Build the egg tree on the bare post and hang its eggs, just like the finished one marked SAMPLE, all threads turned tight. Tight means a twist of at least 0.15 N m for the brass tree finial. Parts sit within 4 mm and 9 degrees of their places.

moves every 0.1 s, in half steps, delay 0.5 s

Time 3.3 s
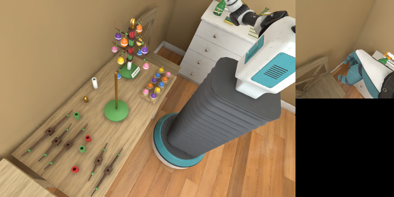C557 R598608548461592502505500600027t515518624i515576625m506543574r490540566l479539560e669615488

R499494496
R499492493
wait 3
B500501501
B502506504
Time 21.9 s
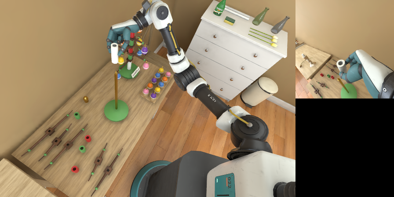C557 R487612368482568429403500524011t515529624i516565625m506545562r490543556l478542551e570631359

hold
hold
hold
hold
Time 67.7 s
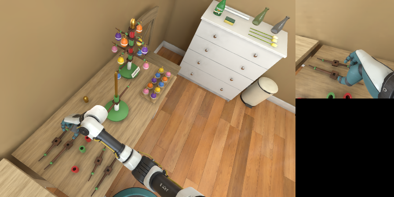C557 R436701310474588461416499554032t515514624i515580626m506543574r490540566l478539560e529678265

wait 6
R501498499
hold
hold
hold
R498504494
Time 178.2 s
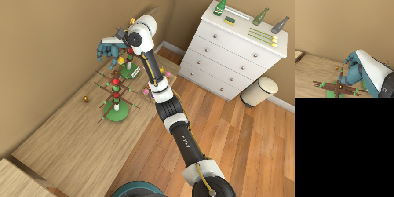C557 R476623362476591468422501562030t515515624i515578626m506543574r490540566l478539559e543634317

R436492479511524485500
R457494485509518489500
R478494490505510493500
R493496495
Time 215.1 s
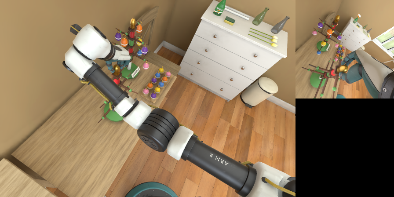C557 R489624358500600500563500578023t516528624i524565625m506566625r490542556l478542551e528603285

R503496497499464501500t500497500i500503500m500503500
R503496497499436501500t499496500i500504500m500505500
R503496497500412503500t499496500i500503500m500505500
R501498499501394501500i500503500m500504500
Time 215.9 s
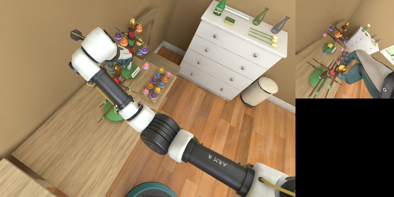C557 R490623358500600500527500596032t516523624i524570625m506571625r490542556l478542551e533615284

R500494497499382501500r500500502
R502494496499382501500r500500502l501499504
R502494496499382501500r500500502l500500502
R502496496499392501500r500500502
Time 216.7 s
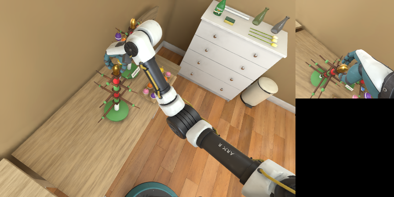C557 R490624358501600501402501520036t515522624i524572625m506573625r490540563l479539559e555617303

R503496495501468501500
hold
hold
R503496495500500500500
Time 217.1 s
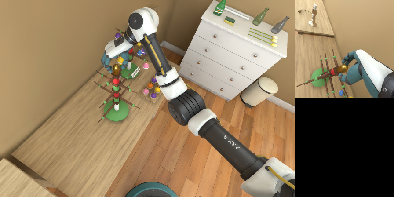C557 R489624358500600500407500462036t515522624i524572625m506573625r490540566l478539559e550601306

hold
Rt500504500i500495500m500495500
R502496496
R502496496499502499500i500495500m500495500
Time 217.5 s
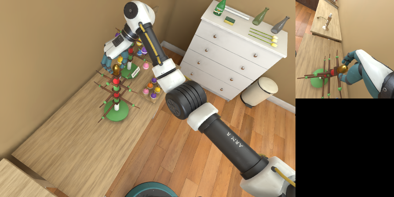C557 R489623358500600500414500449036t515522624i524572625m506573625r490540566l478539559e547595307

Rt500503500i500495500m500495500
Rt499503500i500495500m500495500
R502496496500502500500i500494500m500499500
R503496495500506500500t500501500i499499500m500498499
R504496496503510500500t501506499i499498499m500496498r500500499l500500499
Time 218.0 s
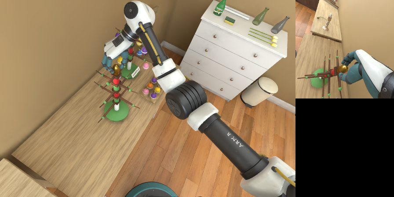C557 R489624358500600500414500449028t515525624i524568625m506569625r490540566l478539559e547595307

R503496497503514500500t501509498i499497498m500495498r500500497l501500497
R503496497500524500500t501507498
R503496497500540500500i499496499r500500497
R503496497500562500500r500500497l500500498
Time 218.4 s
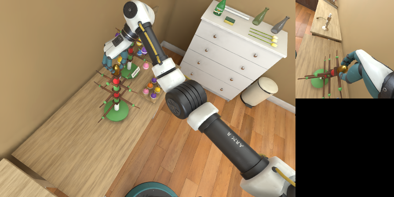C557 R489623358500600499413500451024t515526624i525564626m506566626r490540566l478539559e547594307

R503496497500580500500t501507498i499495499l500500498
R503496497500594500500t501508498m500494498r500500497l500501498
R502496496501604499500t501509498i499494498r500500497l501501498
R502498496501614499500l500501498
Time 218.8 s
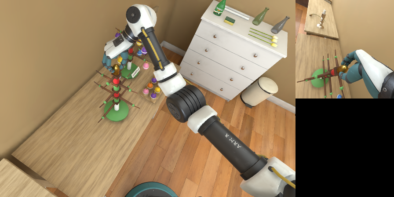C557 R489623358500600500407500463023t515528624i524565625m506566625r490540563l479539557e549600307

R502496496501616499500t500509498r500501498l500501498
R502496496500616500500l500501498
R502496496501616499500
R503496497500616497500r499501499l500501499
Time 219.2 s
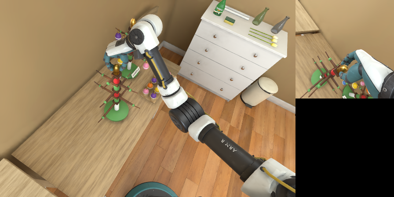C557 R490623358500600500402500519022t516528624i524565625m506566625r490540560l479540554e556615304

R503496497500616497500
R503496497500612497500
R504496496503606497500r500501499
R504496496503594497500
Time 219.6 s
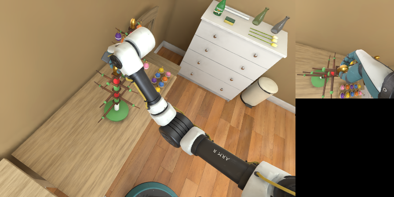C557 R489624358499600499446500584022t516528624i524565625m506566625r491541558l479541552e548624294

R504496496501570499500
R503494495500544500500
R504494496500522500500
hold
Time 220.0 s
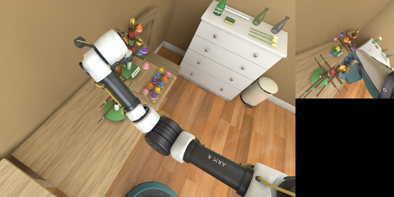C557 R489624358500600499522501598022t516528624i524565625m506566625r490541557l478542551e535617285

hold
hold
R502496496500496500500t500506499i500497500m500497499r500501500
R502496496500492500500t500501500i500499500m500499500r500501500
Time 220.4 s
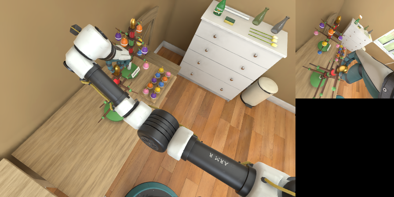C557 R489624358500600500562500579022t516528624i524564625m506565625r490542556l478542551e528605285

R503496497500480500500t500498500i500502500m500502500r500499500
R503496497499464501500t499496500i500504500m500504500r500499500
R503498497499436501500t499495500i499505500m500507500r500499501l500499501
R500498497499412501500i499505500r500499504l500500503
R500498497500394500500m500503500l500499504
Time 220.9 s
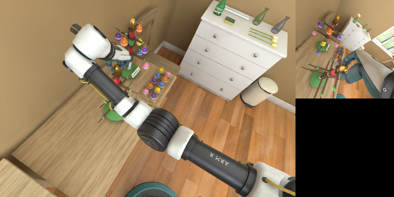C557 R489623358501600500562500578023t516527624i524565625m506566625r490542556l478542551e528604285

R500496497501388501500r500499506l501497504
R501496499500384503500l501498504
R501494499499382501500r500500504
R502494496499380501500r500500502l500500502
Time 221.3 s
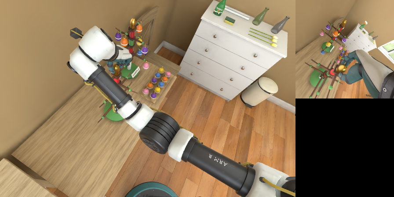C557 R490623358500600499542501591030t516524624i524569626m506569626r490542556l478542551e530611284

R502494496500380503500r500500502l500500502
R502496496499382501500
R500494497499382501500
R500494497497392503500
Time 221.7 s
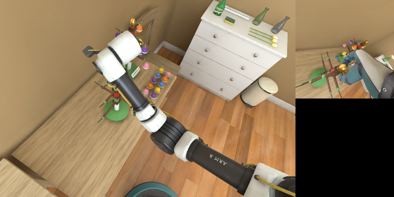C557 R490624358501600500467501595036t515522624i523572626m506572626r490540563l479539556e542623289

R500494497497406503500
R502496496499418501500
R500494494500430503500
R500494494500448503500
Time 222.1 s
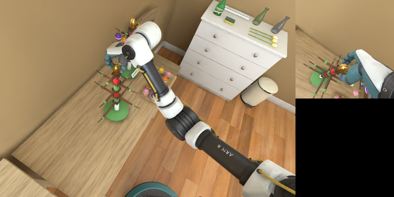C557 R490624358501600500408501540036t515522624i523572626m506572626r490540565l479539559e554620300

R503494495500468500500
hold
hold
hold
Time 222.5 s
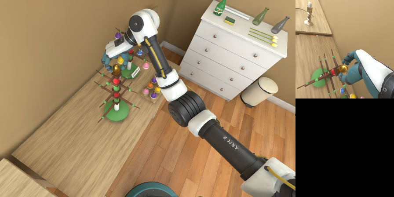C557 R490624358501600500404501473036t515522624i523572626m506572626r490540566l479539559e551605306

R502498496t500505500i500494500m500494500
R502498496501500501500
R502498496501502501500i500494500m500494500
Rt500504500i500494500m500494500
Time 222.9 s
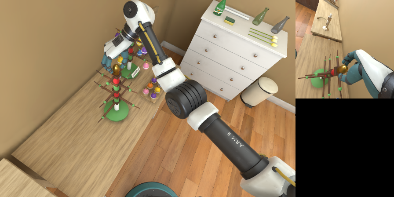C557 R489623358501600499414500449036t515522624i523572626m506572626r490540566l479539559e547594307

R503496495500504500500i500494499m500499499
R504496496500504500500t500499500i500499500m500498499
R504496496500508500500t500504499i500498499m500496498
R503496497500512500500t501508498i499496499m500494498r500500498l500500498
R503496497500524500500t501511497i499494498m499492497r500500497l501500497
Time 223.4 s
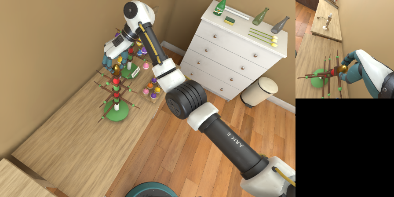C557 R489624358500600500414500450026t515526624i524567626m506567626r490540566l479539559e547595307

R503496497500536500500i499494498
R503496497500558500500r500500497l501501498
R503496497500576500500r500500497l500500498
R504496496501592499500i499493498l500500498
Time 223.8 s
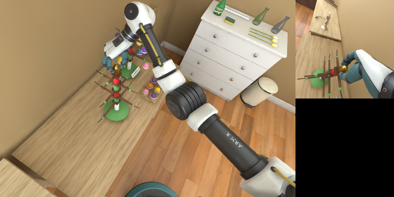C557 R489624358500600500412500452025t515526624i524565626m507567626r490540566l479539559e548597307

R502496496501604499500r500500497l500500498
R500496494501612501500
R502496496501616501500m500493498r500501497l500501498
R503496497500616500500
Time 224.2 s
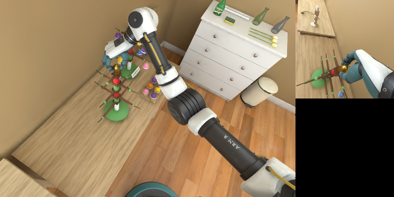C557 R489624358500600500403500476022t515528624i524565625m506566625r490540562l479540556e552607306

R503496497499616499500
R502496496500614497500t500509498r499501499l500501499
R502496496500616497500
R502496496500614497500
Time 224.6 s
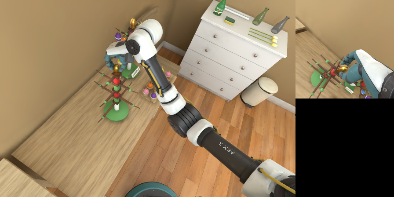C557 R489624358499600500415500552022t515528624i524564625m506566625r491540559l479540554e553623297

R503496497500610497500r500501499l500500499
R504496496500598497500
R504494496501574499500
R503494495501550499500
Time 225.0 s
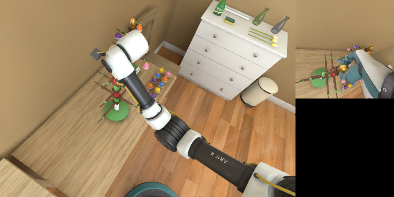C557 R489624358499600499479500598022t515528624i524564625m506565625r490541557l478541552e539621287

R503494495501526499500
hold
hold
Ri499495499r500501500
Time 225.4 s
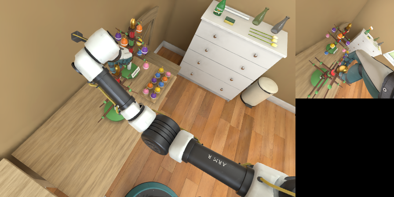C557 R489624358499600500543501590022t515528624i524564625m506565625r490542556l478541551e531611284

R502496496499496501500t500505499i499497499m500497499
R502496496499492501500t500499500i500501500m500501500r500499500
R503496497500480500500t500497500i500502500m500502500r500499500
R503496497500464500500t500496500i500504500m500504500
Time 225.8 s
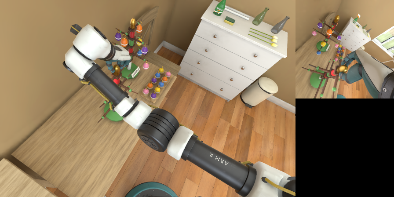C557 R489624358500600501563499578022t515527624i524564625m506565625r490542556l478541551e528604285

R502498496499436501500t500494500i500506500m500506500r500499502l500499501
R502496496499412501500t500496500i499506500m500505500r500499503l500499503
R503496497500396500500i499504500r500499507l501498506
R501496499500388500500i500501500r500499506
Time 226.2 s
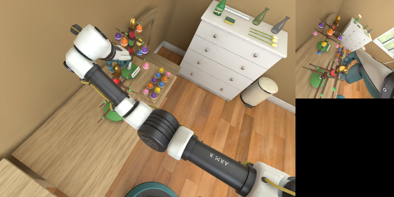C557 R489624358500600500560500580024t516527624i524566625m506566625r490542556l478541551e528604285

R501496499501382501500
R500496497501380501500r500500502l500500502
R502496496501380501500r500500502l500500502
R500496497500382500500r500500502
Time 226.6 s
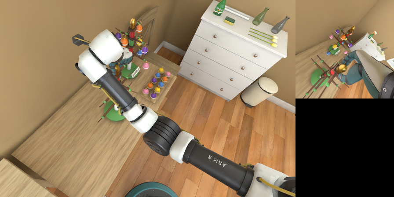C557 R490624358500600499517501599036t515521624i524572625m506572625r490541558l478540553e533615285

R500496497499382501500l500500502
R499494496499382501500
R502494496499392501500
R502494496499408501500
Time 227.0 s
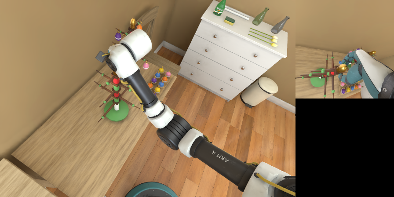C557 R490624358500600500431500573036t515521624i524572625m506572625r490540564l478539558e550624295

R500494497499418501500
R500496497499432501500
R500496494500448500500
R503496495500468500500
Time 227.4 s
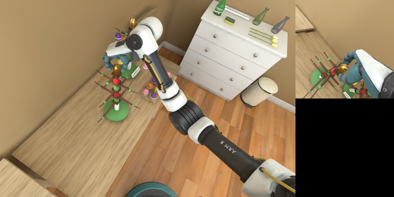C557 R490624358501600501400501502036t515521624i524572625m506572625r490540566l478539560e555614304

hold
hold
hold
Rt500504500i500495500m500495500
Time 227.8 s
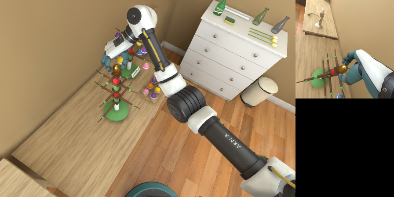C557 R489624358500600500411500455036t515521624i524572625m506572625r490540566l478539560e548597307

R502496496501502501500
Rt500504500i499495500m500495500
R503496495t500503500i499495500m500495500
R503496495501502499500t500503500i500495500m500499500
R503496495501506499500t500503500i500495500
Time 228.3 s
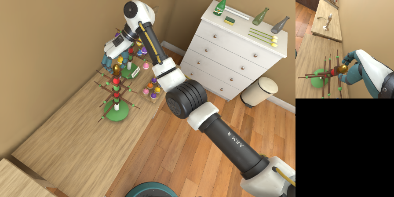C557 R490624358500600500414500449036t515521624i524572625m506572625r490540566l478539560e547594307

R503496495500508500500t500504500i500499499
R504496496500512500500t500502500i499498499m500496499
R503496497500522500500t501506499i499496499m500494498r500500498l501500498
R503496497500536500500t501510497i499493498m500492497r500500497
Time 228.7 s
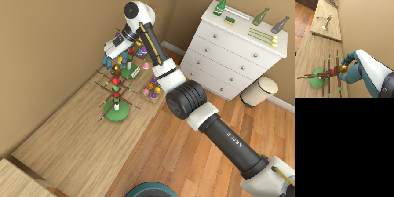C557 R489624358499600500414499450026t515525624i524566625m506567626r490540566l478539560e547595307

R503496497500558500500l501501497
R503496497500578500500t501510497i499493498m500492497r500500497l501500497
R503496497501592501500r500500497
R503496497501604501500m500492498r500500497l500500498
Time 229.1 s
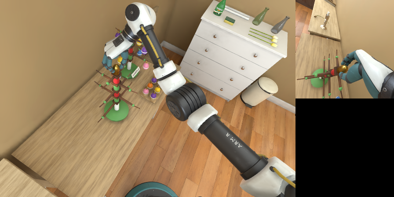C557 R490624358500600500411500454024t515527624i524565625m506567626r490540566l478539560e549598307

R502496496500612500500r500500497l500500498
R502496496500616500500
R500496497500616500500r500501497l500501498
R502496496500616500500
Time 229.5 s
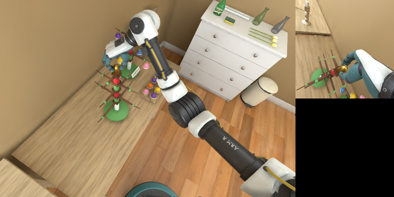C557 R489624358500600500400500490022t515528624i524564625m506566625r490540562l479540557e554611305

R503496497500616497500
R504496496500618497500r499501499l500501498
R502496496500614497500
R502496496501608499500
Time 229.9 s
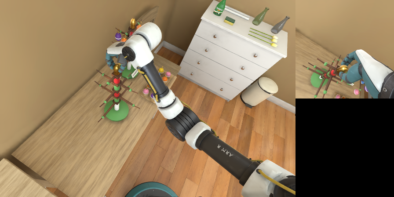C557 R490624358499600500421499561022t515528624i524564625m507566626r491540559l479539554e552623297

R504496496501598499500t500511498i499494499r500502499
R504496496501576499500
R503496495499550499500
R503496495500526500500
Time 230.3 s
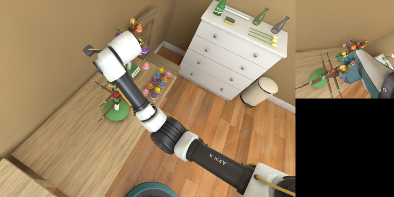C557 R490624358499600500500500600022t516527624i524563625m507566626r490541557l478541552e536618285

hold
hold
hold
R502496496497496500500t500505499i500498499m500497499
